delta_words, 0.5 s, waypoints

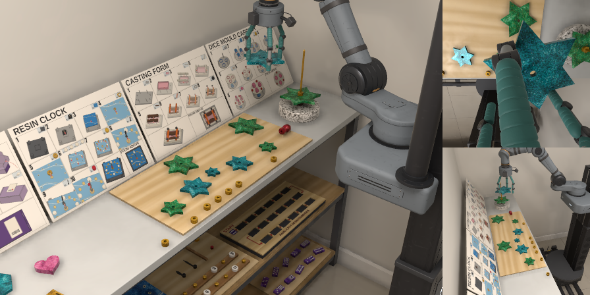R 156 764 1815, 0 100 0, -9 0 100, 109. Base. Camera 1075, 0 52 85, 100 -1 0

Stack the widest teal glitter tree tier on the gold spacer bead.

R right 1 away 1 ccw 1 close 3 B500487500
